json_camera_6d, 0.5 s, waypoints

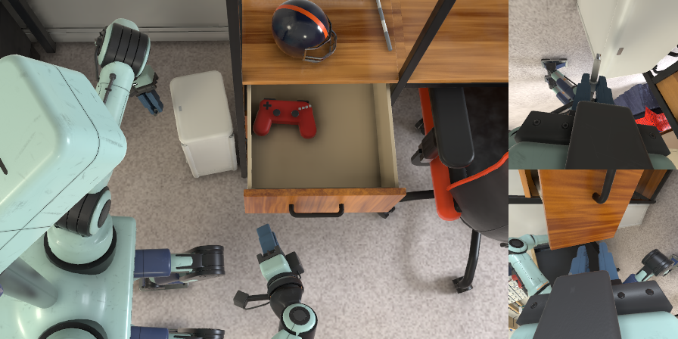R 27 138 1125, -23 -65 73, 38 62 68, 20. L -276 -174 1496, 37 63 68, 93 -24 -28, 13. Camera 1795, 0 -30 -96
{"right": {"position": [0.027, 0.138, 1.125], "rotation": [0.894, -0.435, -0.105, 0.384, 0.624, 0.680], "gripper": 0.020}, "left": {"position": [-0.276, -0.174, 1.496], "rotation": [0.008, -0.737, 0.675, 0.929, -0.244, -0.277], "gripper": 0.013}}

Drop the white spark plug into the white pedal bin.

{"right": {"position": [0.026, 0.138, 1.125], "rotation": [0.894, -0.435, -0.105, 0.384, 0.624, 0.681], "gripper": 0.020}, "left": {"position": [-0.310, -0.177, 1.553], "rotation": [0.075, -0.732, 0.677, 0.846, -0.312, -0.432], "gripper": 0.000}}
